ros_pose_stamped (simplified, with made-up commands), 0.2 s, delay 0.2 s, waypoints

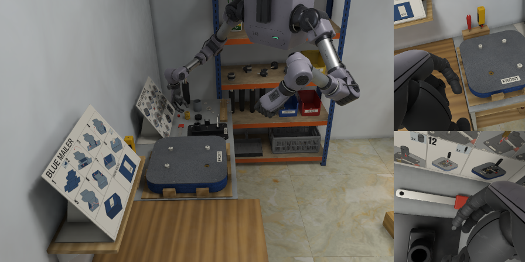R 276 -456 152, -26 66 -70, 19 -68 -71, 41, tips 15 19 125, 23 75 125, 5 75 125, -11 40 66, -27 38 59. L 432 303 462, -36 -22 -91, -79 58 17, 20, tips 16 -22 108, 23 -71 110, 5 -43 74, -11 -40 66, -27 -38 60. Base. Camera 1426 1039 1143, -54 -66 -52, -74 67 -7
right_pose: {position: {x: 0.2759, y: -0.4560, z: 0.1523}, orientation: {x: -0.912, y: -0.137, z: 0.084, w: 0.376}}
right_gripper: {position: 0.0413}
right_thumb: {thumb_x: 0.0151, thumb_y: 0.0188, thumb_z: 0.1247}
right_index: {index_x: 0.0230, index_y: 0.0752, index_z: 0.1253}
right_middle: {middle_x: 0.0050, middle_y: 0.0751, middle_z: 0.1253}
right_ring: {ring_x: -0.0113, ring_y: 0.0402, ring_z: 0.0660}
right_little: {little_x: -0.0271, little_y: 0.0377, little_z: 0.0592}
left_pose: {position: {x: 0.4323, y: 0.3026, z: 0.4622}, orientation: {x: 0.457, y: -0.863, z: 0.012, w: 0.215}}
left_gripper: {position: 0.0196}
left_thumb: {thumb_x: 0.0156, thumb_y: -0.0223, thumb_z: 0.1083}
left_index: {index_x: 0.0230, index_y: -0.0705, index_z: 0.1098}
left_middle: {middle_x: 0.0050, middle_y: -0.0433, middle_z: 0.0743}
left_ring: {ring_x: -0.0113, ring_y: -0.0399, ring_z: 0.0664}
left_little: {little_x: -0.0270, little_y: -0.0377, little_z: 0.0598}
base: {forward: 0.0000, left: 0.0000, turn_left: 0.000}

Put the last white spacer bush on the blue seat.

right_pose: {position: {x: 0.2333, y: -0.4865, z: 0.1523}, orientation: {x: -0.933, y: 0.002, z: 0.089, w: 0.350}}
right_gripper: {position: 0.0427}
right_thumb: {thumb_x: 0.0152, thumb_y: 0.0179, thumb_z: 0.1247}
right_index: {index_x: 0.0226, index_y: 0.0758, index_z: 0.1252}
right_middle: {middle_x: 0.0050, middle_y: 0.0757, middle_z: 0.1253}
right_ring: {ring_x: -0.0115, ring_y: 0.0396, ring_z: 0.0656}
right_little: {little_x: -0.0273, little_y: 0.0376, little_z: 0.0593}
left_pose: {position: {x: 0.4318, y: 0.3025, z: 0.4626}, orientation: {x: 0.458, y: -0.862, z: 0.014, w: 0.214}}
left_gripper: {position: 0.0188}
left_thumb: {thumb_x: 0.0157, thumb_y: -0.0224, thumb_z: 0.1083}
left_index: {index_x: 0.0231, index_y: -0.0698, index_z: 0.1093}
left_middle: {middle_x: 0.0050, middle_y: -0.0432, middle_z: 0.0746}
left_ring: {ring_x: -0.0112, ring_y: -0.0398, ring_z: 0.0658}
left_little: {little_x: -0.0268, little_y: -0.0371, little_z: 0.0601}
base: {forward: 0.0001, left: 0.0000, turn_left: 0.000}
